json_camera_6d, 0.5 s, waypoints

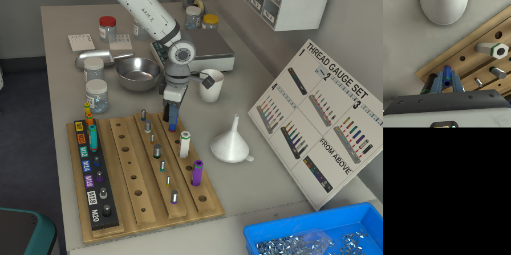R -52 -31 1155, -10 77 63, -20 61 -77, 19. Base. Camera 782, 10 -77 -63
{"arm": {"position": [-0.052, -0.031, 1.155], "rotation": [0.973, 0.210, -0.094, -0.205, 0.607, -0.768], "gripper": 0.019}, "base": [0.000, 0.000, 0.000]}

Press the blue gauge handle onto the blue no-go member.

{"arm": {"position": [-0.074, -0.054, 1.104], "rotation": [0.986, 0.161, -0.035, -0.129, 0.622, -0.772], "gripper": 0.000}, "base": [0.000, 0.000, 0.000]}
